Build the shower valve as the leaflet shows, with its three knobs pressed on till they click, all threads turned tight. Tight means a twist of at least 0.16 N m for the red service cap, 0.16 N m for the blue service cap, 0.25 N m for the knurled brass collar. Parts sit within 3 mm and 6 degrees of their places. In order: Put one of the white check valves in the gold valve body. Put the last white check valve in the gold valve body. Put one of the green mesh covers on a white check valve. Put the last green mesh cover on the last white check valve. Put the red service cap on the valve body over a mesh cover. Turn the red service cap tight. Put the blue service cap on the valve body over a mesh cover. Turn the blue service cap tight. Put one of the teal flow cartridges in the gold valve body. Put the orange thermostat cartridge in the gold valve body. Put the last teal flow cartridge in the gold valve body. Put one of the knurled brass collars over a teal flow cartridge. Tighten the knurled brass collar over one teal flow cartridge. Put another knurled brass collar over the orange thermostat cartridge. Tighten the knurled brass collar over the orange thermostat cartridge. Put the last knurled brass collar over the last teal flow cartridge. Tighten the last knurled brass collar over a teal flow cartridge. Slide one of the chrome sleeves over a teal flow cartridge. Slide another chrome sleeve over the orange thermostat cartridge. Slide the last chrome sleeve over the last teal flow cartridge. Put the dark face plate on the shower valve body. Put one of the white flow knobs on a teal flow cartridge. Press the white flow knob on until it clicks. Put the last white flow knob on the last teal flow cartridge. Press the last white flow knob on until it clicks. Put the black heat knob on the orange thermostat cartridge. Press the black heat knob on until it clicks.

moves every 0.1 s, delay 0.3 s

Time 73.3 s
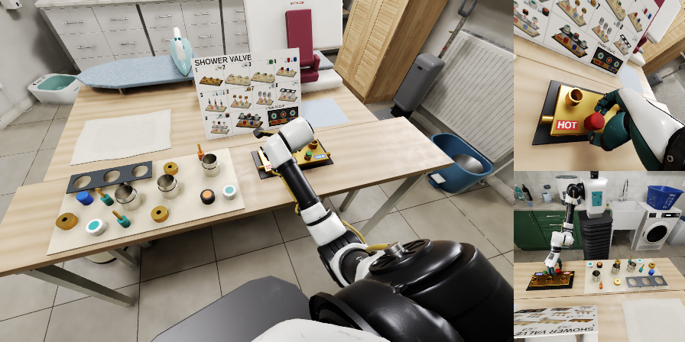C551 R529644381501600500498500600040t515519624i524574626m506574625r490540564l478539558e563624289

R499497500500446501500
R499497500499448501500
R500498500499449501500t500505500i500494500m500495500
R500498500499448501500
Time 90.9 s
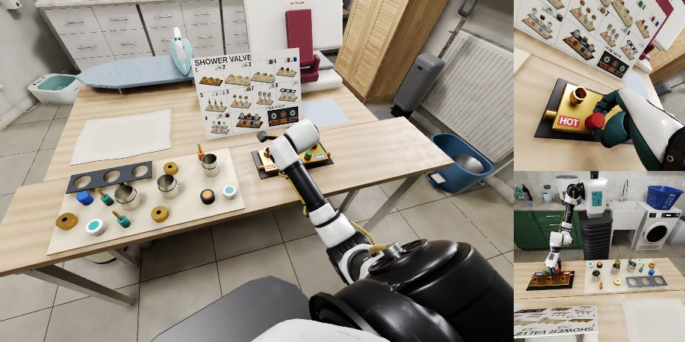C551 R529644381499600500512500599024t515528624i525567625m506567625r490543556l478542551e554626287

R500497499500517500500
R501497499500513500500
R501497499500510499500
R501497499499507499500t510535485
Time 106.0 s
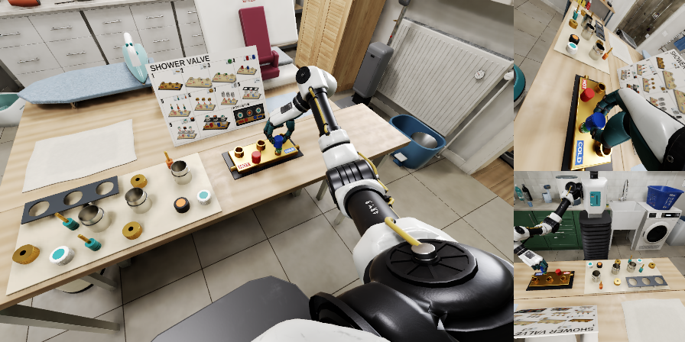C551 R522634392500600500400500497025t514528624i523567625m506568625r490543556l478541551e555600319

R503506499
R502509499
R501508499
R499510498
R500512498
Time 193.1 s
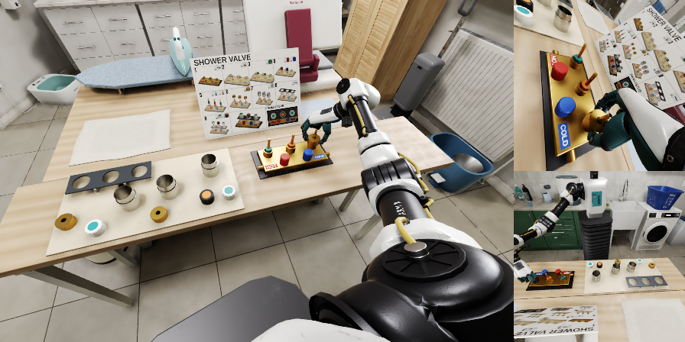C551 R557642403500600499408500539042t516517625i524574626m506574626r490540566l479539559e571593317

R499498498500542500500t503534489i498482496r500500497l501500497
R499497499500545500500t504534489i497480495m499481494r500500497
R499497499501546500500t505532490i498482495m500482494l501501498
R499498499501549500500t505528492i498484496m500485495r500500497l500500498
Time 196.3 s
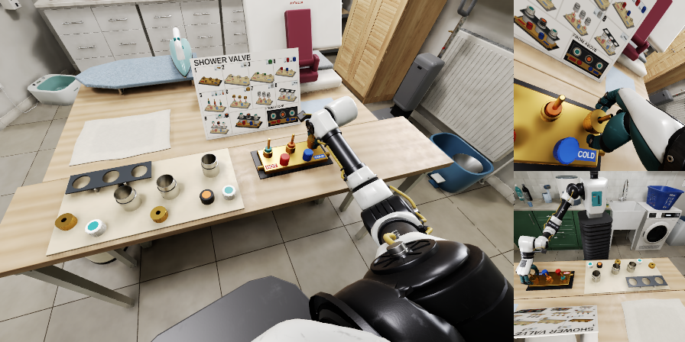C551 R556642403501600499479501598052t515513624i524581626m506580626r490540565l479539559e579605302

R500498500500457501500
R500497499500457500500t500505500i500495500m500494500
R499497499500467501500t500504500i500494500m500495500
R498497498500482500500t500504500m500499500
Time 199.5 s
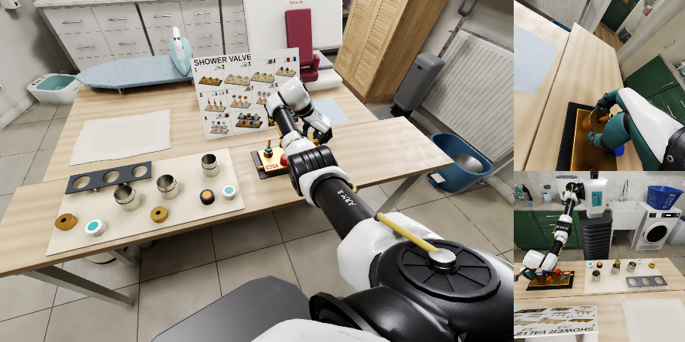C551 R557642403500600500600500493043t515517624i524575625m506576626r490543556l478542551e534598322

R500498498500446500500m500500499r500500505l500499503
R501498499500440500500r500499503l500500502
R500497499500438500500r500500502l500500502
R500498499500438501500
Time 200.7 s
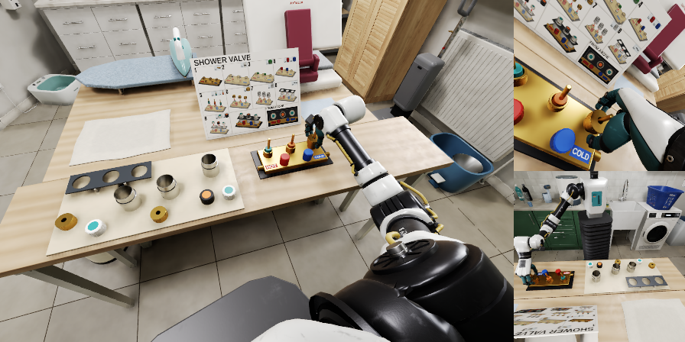C551 R556643403501600499459501591053t515513624i524581625m506580625r490541566l479539559e581603304

R499497499500461501500t500504500i500495500m500496500
R498497498500475501500t500504500i500498500m500496500
R499497498500495500500t500502500i499499500m500499500
R500498498500517499500t500516497i499493499m500495499r500500498l500500499
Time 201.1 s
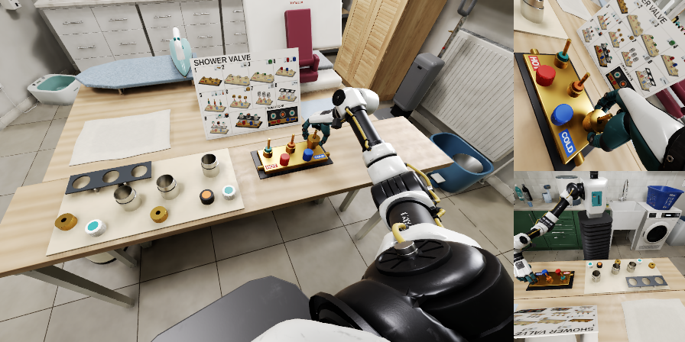C551 R557643403500600500415501553043t515518624i524576626m506576625r490541566l479539559e573595315

R501498498500534499500t501530492i498486497m500489496r500500497l501500497
R500498497501543500500t503535489i498483496m499485495
R499498498501545500500r499500497
R499498498501546500500t505534489i498480495m499482494r499500497l500500497
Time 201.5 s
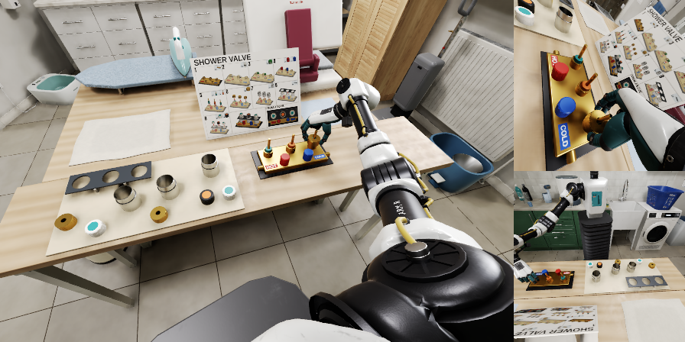C551 R557642403501600499415501553040t515519624i524573626m506574625r490541565l479539559e576597311

R499498499500547500500t505532490i498481495
R499498499500549500500t504530491i498483496m500484495r500500497
R499498499500552500500t504525494i498486497m501487497r500501497l501501498
R499498499500557500500t503520496i498489498m501490498l501501498
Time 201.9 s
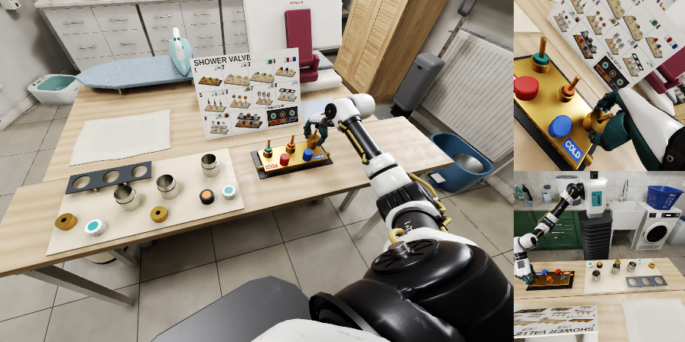C551 R557643403500600500459500591038t514521624i524573625m505574625r490541561l479539555e580604302

R499498499500560500500t503516497i498491498m500492498r500501497l500501498
R499498498500562499500t503512498i498493499m500494498
R499498498499562499500t503511498r500501498l500501499
R499498498499562499500t502513497l500501499
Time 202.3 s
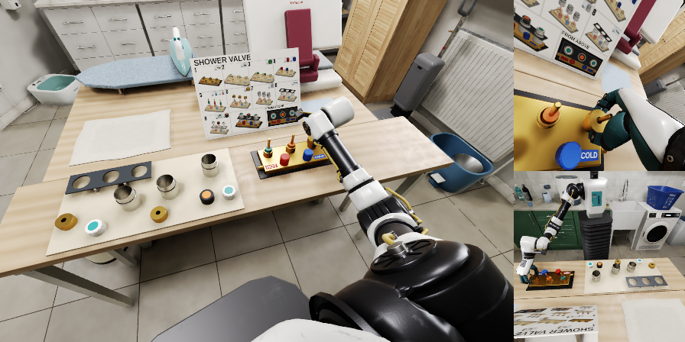C551 R557642403499600500528500596039t514520624i524573626m506574626r490541558l479540553e564613303

R499498498499558500500t502519496i499489498m500491498r500501499
R499498498500550499500t502525494i499486497m500488497
R499498498499541500500t503530492i498484496m500486496
R499498498499535500500t503526494i498487497m500488496
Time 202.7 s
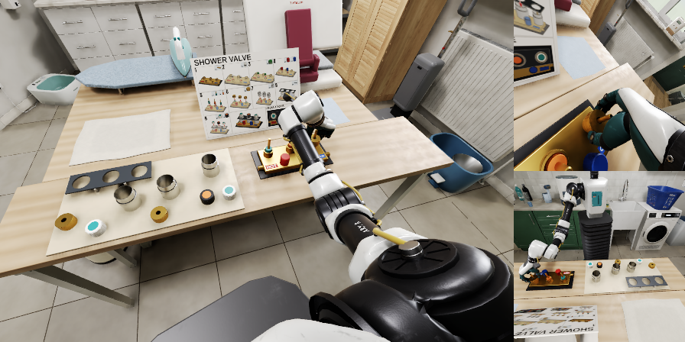C551 R557643403500600500589500546039t515519624i524573626m506573625r490542556l478541551e543609314

R499498498499525500500t502511498i499495499m500495498
Rt501499500i500501500m500501500
R499498498500493500500t501497500i500503500m500503500
R499498498500477500500t501495500i500504500m500504500
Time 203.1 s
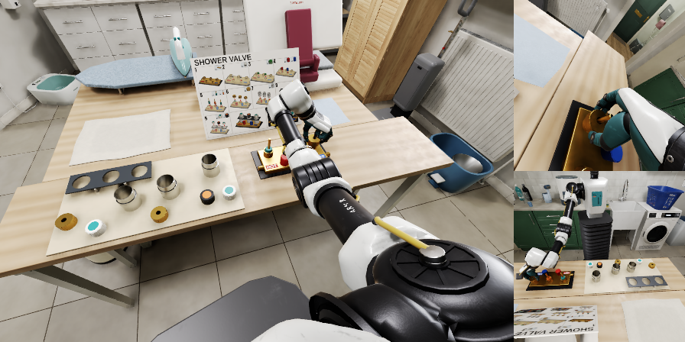C551 R557643403500600500600500493038t514520624i524573626m506573625r490542556l478541551e533594324

R500498497500467500500t500493500i499507500m500506500r500500503l500500502
R500498498500461500500t500496500r500499504l500499503
R500498498501452501500i500503500m500502500r500497504l501498506
R500498499500444501500r500499505
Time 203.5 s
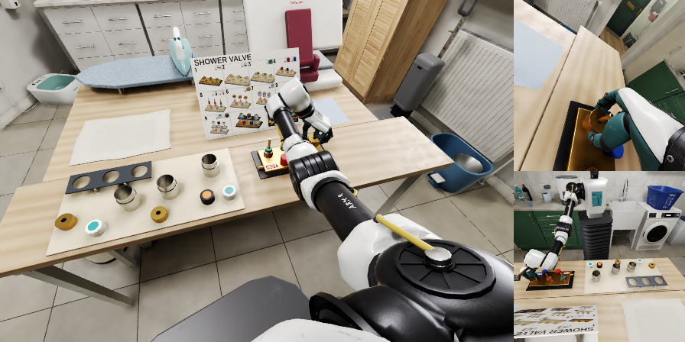C551 R557643403500600499600500506046t515516624i524577626m506577625r490542556l478541551e537602319

R500497498500440500500i500499500l500500503
R500497499500439500500r500500504l500500502
R499498499501438500500r500500502l500500502
R499498499501440501500r500500502
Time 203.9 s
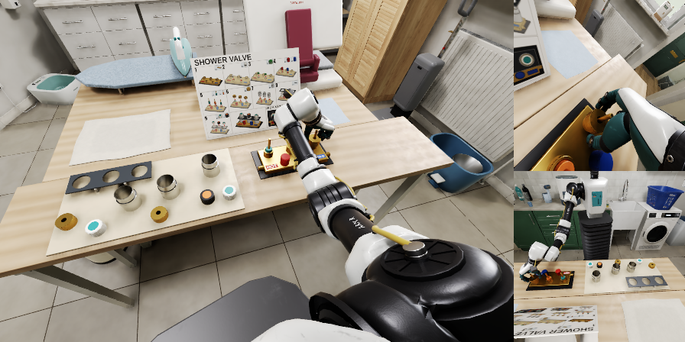C551 R557643403500600499576501565053t515513624i524581626m506581625r490540562l479539557e553613307

R499498499500444501500
R500497499500448501500r500500501
R500497500500451501500
R501498499500454501500
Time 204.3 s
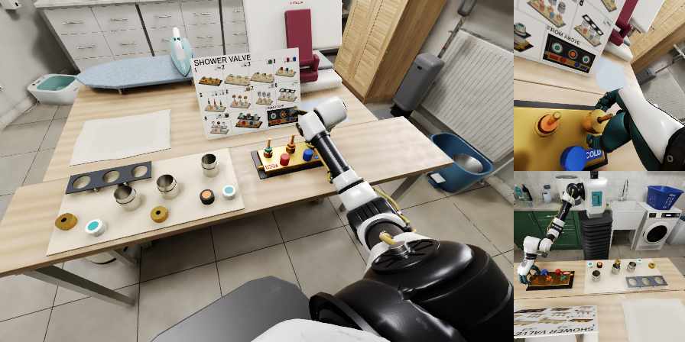C551 R556643403501600500505500600053t515513624i524581626m506581625r490541565l479539559e575609301

R501498500500456501500t500505500i500495500m500495500
R501498500500456501500
R500497500500456501500t500505500i500495500m500495500
R498497499500463501500t500504500i500494500m500495500
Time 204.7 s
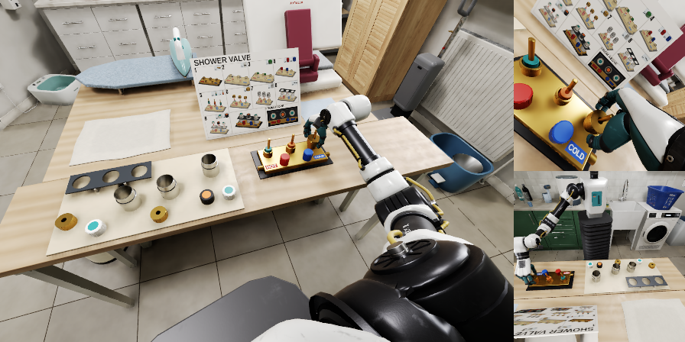C551 R556643403501600500444501583053t515513624i524580626m506581625r490540566l479539559e580601306

R498497498500478501500t500504500i500498500m500495500
R499497497500492500500t500505499i500497499m500498499
Rt500520496i499492498m500493497r500500498l500500499
Rt501532491i499485496m500487495r500500497l501500497
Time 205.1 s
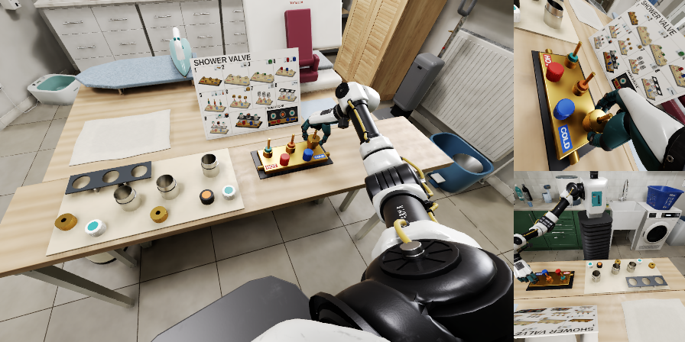C551 R556643403500600500410500543042t516517625i524574626m506574626r490540566l479539559e571594317

R500497498500502500500t502535489i498483496m499484494
R500498499500515499500t503535488i498482495m499482494r500500497
R500498499500530499500i498482495r500500497l500500498
R500497498501540499500t503534489l500500498
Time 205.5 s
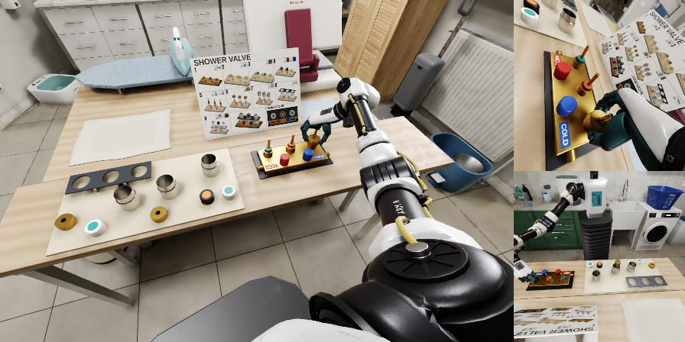C551 R556643403500600500409500541038t516520624i524573625m506574625r490540563l479539557e571594316

R500497498501544500500t502531490i498484496m500484495r500500497l500501498
R499497499501545500500t502526493i498486497m500486496l500501498
R499498499500546500500t502519495i498490498m501490497r500501497l500501498
R499498499500549500500t502516497i498491499m501491498l500501498
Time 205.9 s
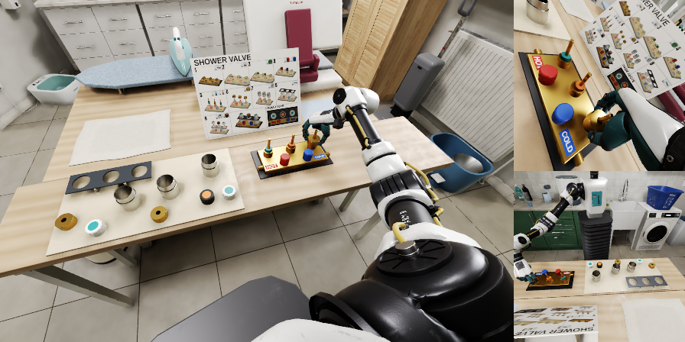C551 R557643403501600500431501572038t515520624i524572625m505573625r490540560l479540555e581600306

R499498499500551500500t502514497i498492499m500492498l500501498
R500498498500555500500t502513498i499493499r499501498
R500498498500559500500t502515497i499492498
R500498498500562499500t502520496i499489498m500489497r499501499
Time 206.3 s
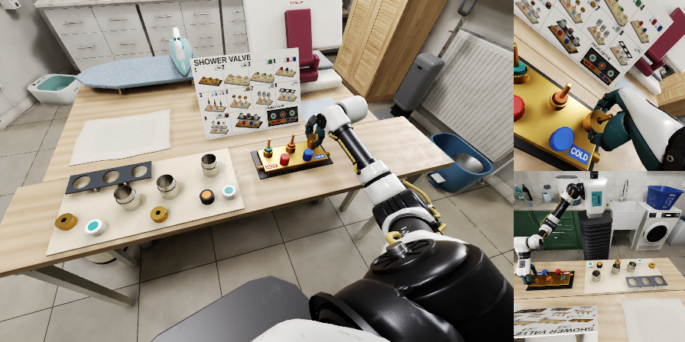C551 R556643403500600500486500599039t515520624i524573626m507574625r490541557l478541552e576609301

R499498498499561499500t502523494i498488497m500487496r500501500
R499498498499562499500t502526493i498486497m500486496
R499498498499560500500
R499498497499551499500i498487497m500487496
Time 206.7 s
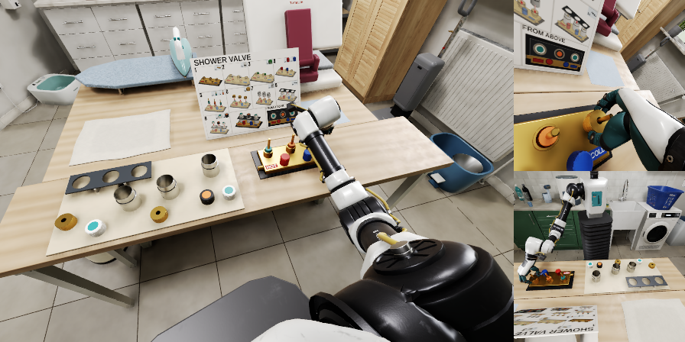C551 R557643403499600501559500581039t515520624i524573626m506574625r490542556l478542551e554614307

R499497497499542499500t503524494
R499498497499537500500
R499498497500528500500t501512498i499494499m500494498
R499497497500516500500t499500500i500499500m499500500
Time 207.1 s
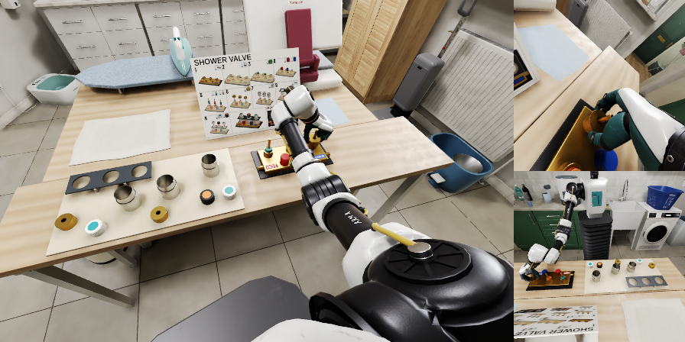C551 R557643403500600500598500520038t515520624i524572625m506574625r490543556l478542551e537603318

R499498497500503500500t500498500i500502500m500502500
R499498497499495501500t500496500i500504500m500504500
R499498497499490501500t500494500i499507500m500506500r500499502l500499501
R500498498500488500500i499507500m500506500r500499504l500499504
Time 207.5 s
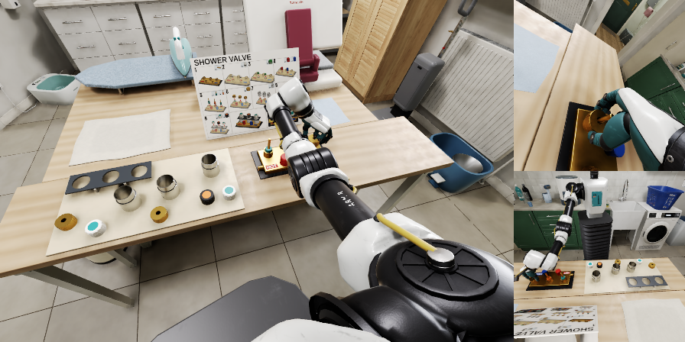C551 R557643403501600500599499488041t515519624i525573626m506575626r490543556l478542551e532594324

R500498499500488500500t500497500i499504500m500502500l500499503
R500498499500488500500i500501500r500499506l501499505
R499497499500489500500i500499500r500499505l500500503
R500498498501489500500r500499505l500500503
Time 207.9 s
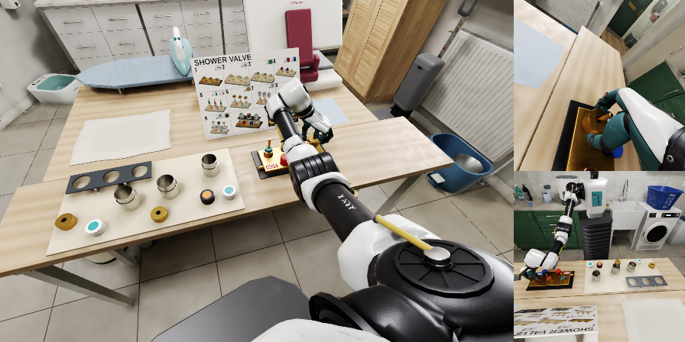C551 R557643403500600500600500501053t515513624i524581626m506581626r490541559l478541553e535600321

R499498498501489500500r500500502l500500502
R500499498500488500500t500501500r500500502
R500498499500485500500r500500501
R500498499500471500500
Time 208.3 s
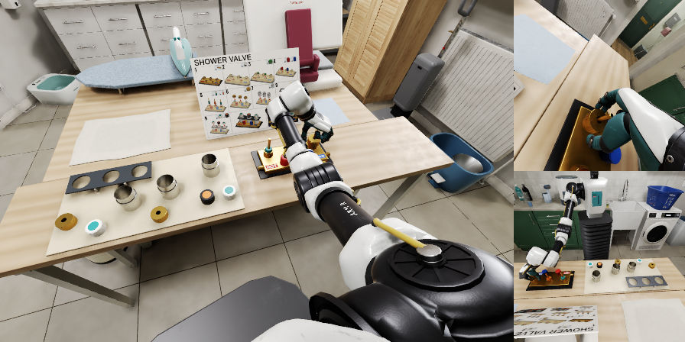C551 R557643403500600500599500516053t515513624i524581626m506580626r490540565l478540557e538604318

R500498499500454500500l501499501
R500498498500443500500
R501497498501440500500
R500498498500439501500
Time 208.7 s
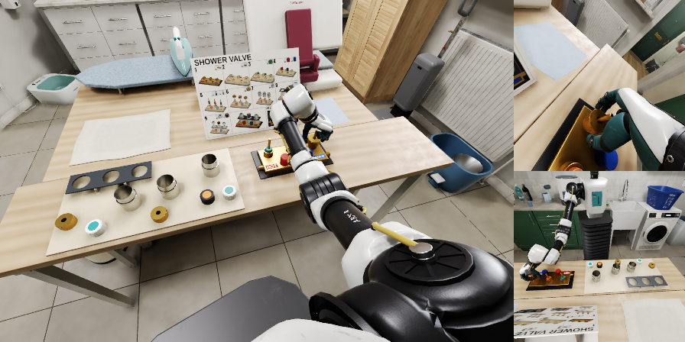C551 R557643403500600500590500544052t515513624i524581626m506580626r490540566l478540559e546611311

R499498499500440501500
R499497499500442501500
R499497499501445501500
R500497499500449501500
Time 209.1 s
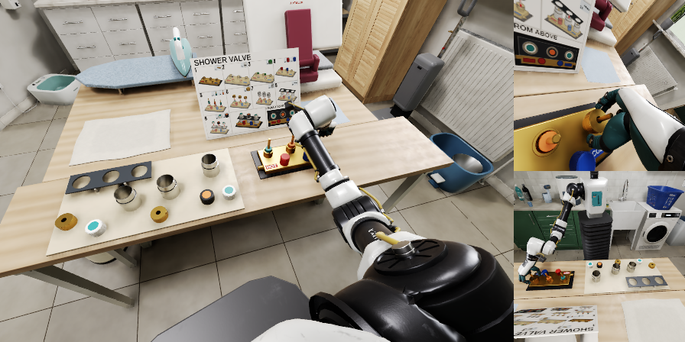C551 R557643403501600499532501595052t515513624i524581626m506580626r490540566l479539559e568612302

R500498500500452501500
R500498500500455501500t500505500i500495500m500495500
R500497500500456501500
R501497499500456501500t500505500i500495500m500495500
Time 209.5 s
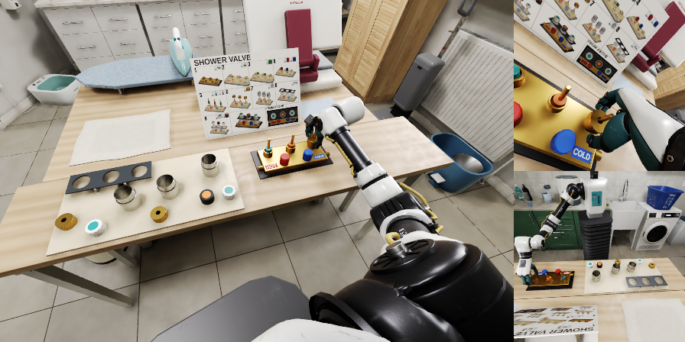C551 R556643403501600499461501592052t515513624i524581626m506580626r490540566l479539559e581603304

R499497499500461501500t500504500i500494500m500495500
R498498498500476501500t500504500i500499500
R499498498500496500500i500498499m500498499
R500498498500520499500t500518496i499493498m500493497r500500498l500500498
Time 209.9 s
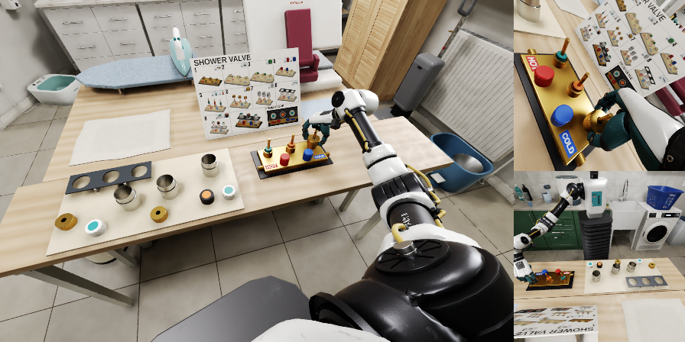C551 R557643403500600500417500555043t515518624i524576626m506575626r490540566l479539559e574596314

R501498498500536499500t502531491i498485496m500487495r500500497
R500498497501544500500t503536488i498483496m500484494l501500497
R499497498501545500500t504534489r500500497
R498497499501545500500t504534488i498481495m499482494r500500497l501501497
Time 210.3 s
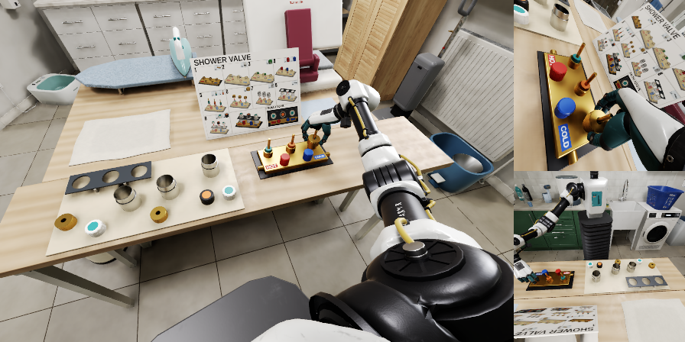C551 R557643403500600499418501557039t514519624i524573625m506574625r490540565l479539558e577598310

R498498499500548500500t505533489r500500497
R499498499501550500500t505529491i498484496m499484495r500500497l500500498
R499498499500555499500t505525493i498486497m500487496r500500497l500500498
R499498499500559499500t504521495i498488498m501488497l500500498
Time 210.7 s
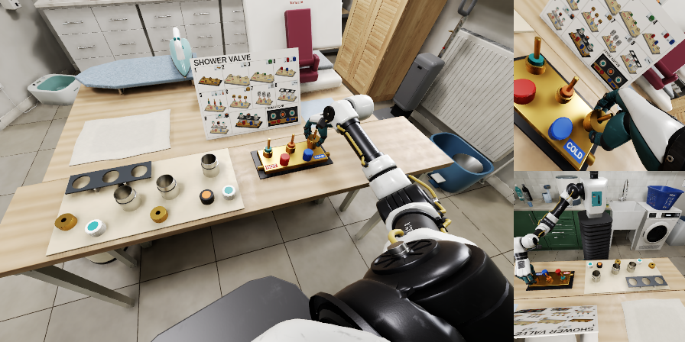C551 R556643403500600500464500593038t514521624i524573625m506574625r490540562l479540555e580605302

R499498499500561499500t503519496i498489499m501490498r500501497l500501498
R499498499500562499500t503517496i498490498
R499498499499561499500t503515497i498491498m500492498l500501499
R499498498499561500500t502513497i498493498m500493498r499501499l500501499
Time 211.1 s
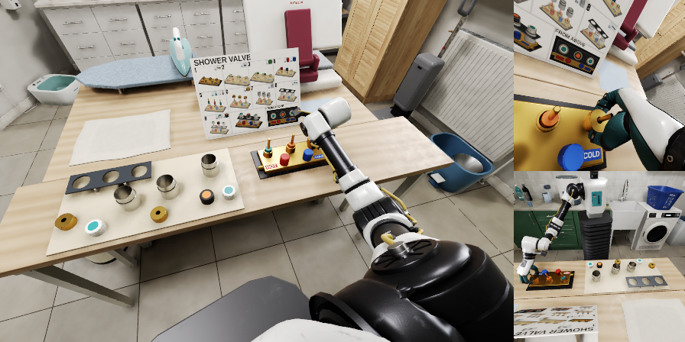C551 R557643403499600500535500594038t515521624i524573625m506574625r490540559l479540553e562614304

R499498498499555499500t502515497i499492498
R498497498499546499500t503521495i499489498m499490497r499502499
R498497498499538499500t504530492i498485497m499486496
R499497498500532500500t503523495i498488498m500489497
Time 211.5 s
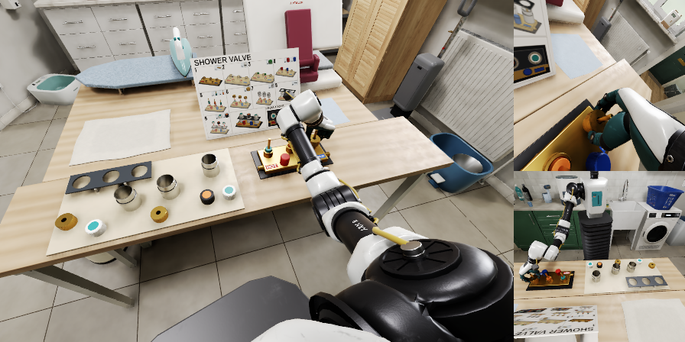C551 R557643403499600501592501540039t515519624i524573625m506573625r490541557l478541551e542608315

R499497498500521500500t501506499i499497499m501497499r500499500
R499498498500507500500t500498500i500501500m501501500
R499498498500488500500t500496500i500503500m500503500
R499498498500474500500t500494500i500505500m500505500r500500501l500500501
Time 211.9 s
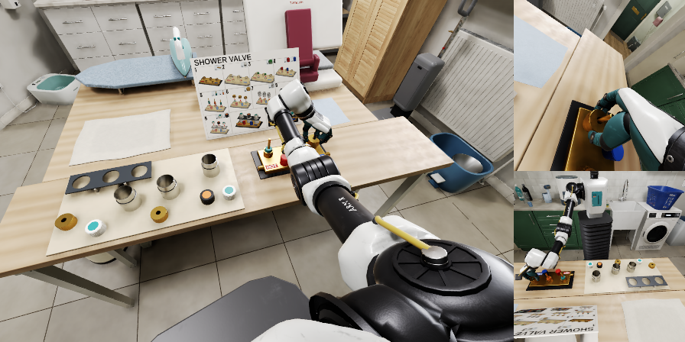C551 R557643403500600500600500492038t515520624i524573625m506573625r490543556l478541551e533594324

R500498497500466500500t500494500i500506500m500506500r500500502
R500497498500459500500t500496500i500504500r500499506l500498505
R500498498500450500500t500499500m500502500r500499504l500499503
R500498499500443500500l501498506
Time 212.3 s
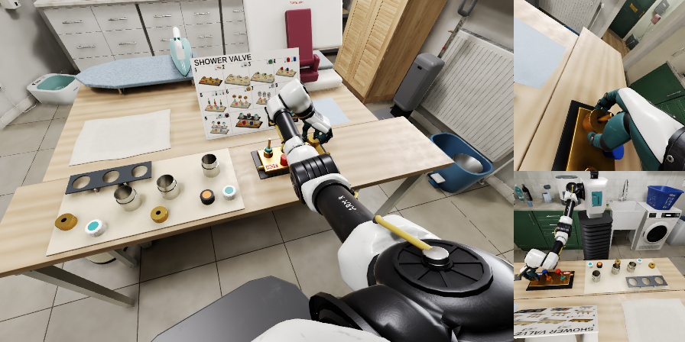C551 R557643403500600500600500510048t515515624i524578625m506578626r490541557l478541551e537603318

R500498498500441500500m500499500r500500502
R500498499500439500500l501499504
R500498499500439501500r500500502
R499498499500442501500r500500502
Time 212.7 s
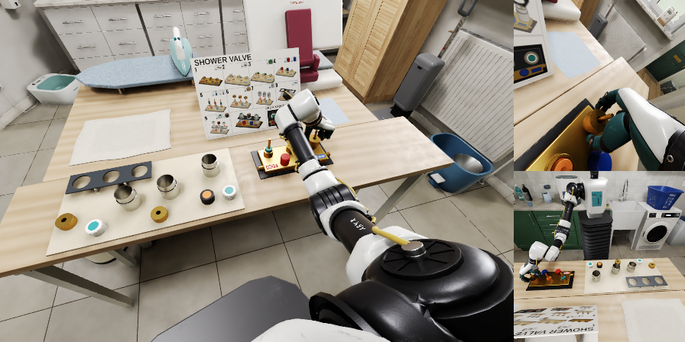C551 R557643403500600500572500569053t515513624i524581625m506581626r490540561l478539557e555614307

R499497499500445501500r500500502
R499497499500448501500r500500502
R501497500500451501500
R501498500500454502500t500501500i500499500m500498500r500500501
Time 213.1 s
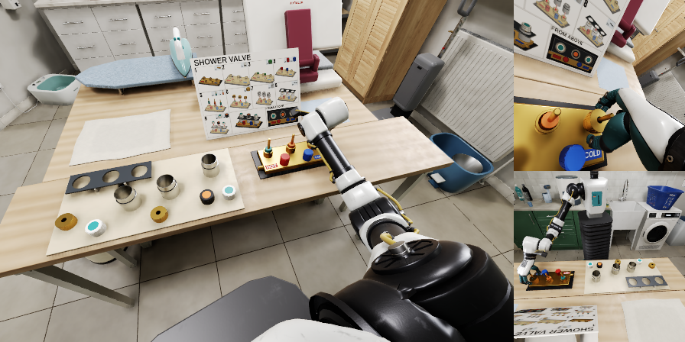C551 R556643403501600499502501600053t515513624i524581625m506580626r490540564l479539559e575609301

R501498500500456502500t500505500i500495500m500495500
R501497500500456501500m500495500
R500497499500458500500t500505500i500495500m500494500
R498497498501470500500t500504500i500495500m500495500
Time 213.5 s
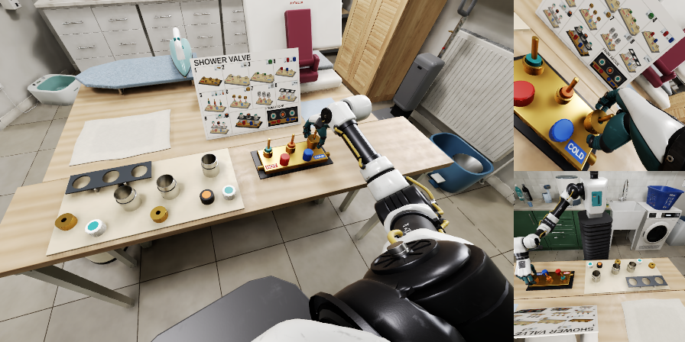C551 R556643403501600499441501581052t515513624i524580625m506579626r490540566l479539559e580600307

Rt500504500i500499500m500499500
R499498498500497500500t500506499i499498499m500497499
R500498498t501520496i499492498m500491497r500500498l500501498
R499498498500500500500t502531491i498485497m500484495r500500497l501500497
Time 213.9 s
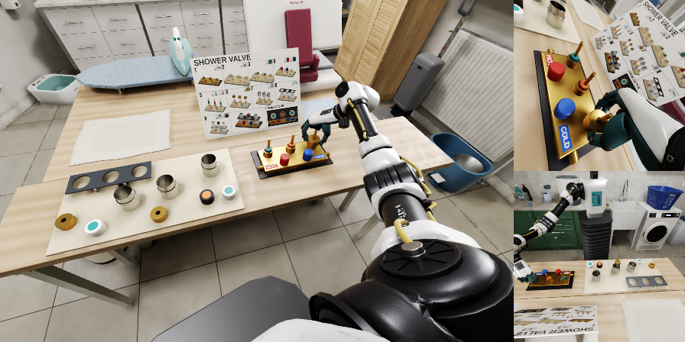C551 R557643403500600500411500545042t516517625i524574626m506574626r490540566l479539559e573595315

R500498498500507500500t502534489i498483496m500482494l501500497
R500498498500523500500t502535488i498483496m499481493r500500497l501501497
R500498498500537500500t502533489i498484496m499483494r500500497l501501497
R500497498501543500500t502525494i499489498m500487496
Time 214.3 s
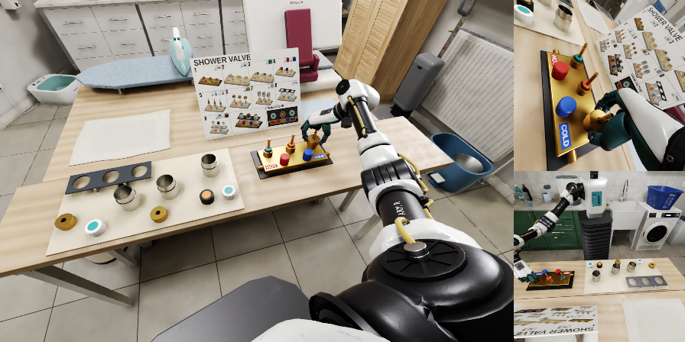C551 R556643403500600500410500544038t516520624i524572625m506573625r490540564l479539557e573595315

R499498499501545500500t502520495i499490498m501488496r500500497l500500498
R499498499500545500500t502519496i499491498m500489497l500500498
R499498499500548500500t502517496i499492498m500490497r500501497l500500498
R499498499500550500500t502515497i499493499m500491497l500501498
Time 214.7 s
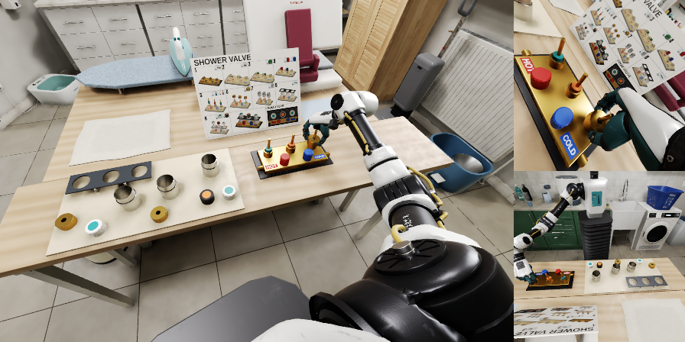C551 R557643403500600500440500580038t514520624i524573625m506574626r490540560l479540554e581602304

R499498498500555499500t502516497m500490497
R500498498500558499500t503521495i498490498m499487496r500501499
R500498498500560499500t503526493i498487497m499485495l500501499
R500498498500561500500i498486497r499501499
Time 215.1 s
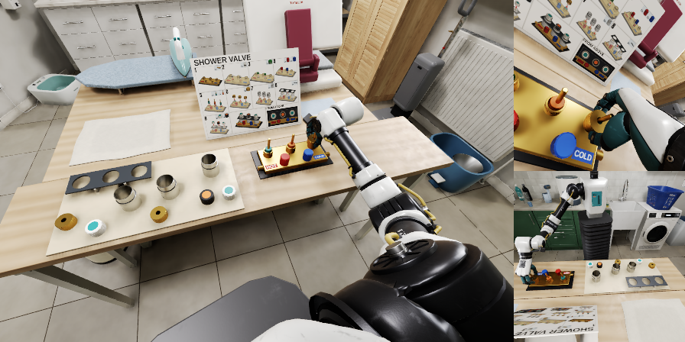C551 R556643403499600500500500600039t514520624i524573625m507574626r490541557l479540552e572611301

R500498498499561500500t502527493m500485495r499501499
R499498498499560499500t502526493
R499498498499554499500i498487497r500501499
R499497497499544499500t502523494i498489498m500487496
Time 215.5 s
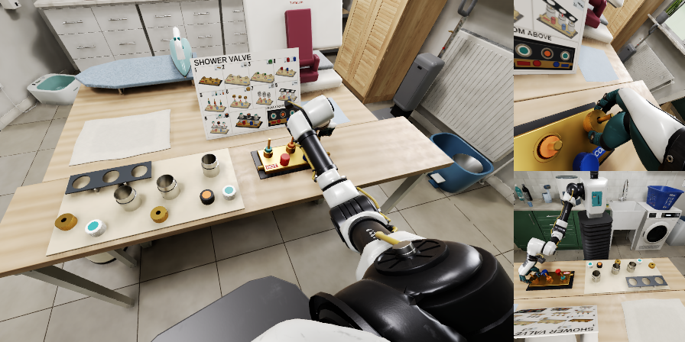C551 R557643403499600501571500570038t515520624i524573625m506573625r490542556l478542551e550613308

R499498498499537500500
R499498497499531500500t501515497i499493499m500492498
R499497497500520500500t500504500i500498500m500498500
R499498497500504500500t500498500i500501500m500501500
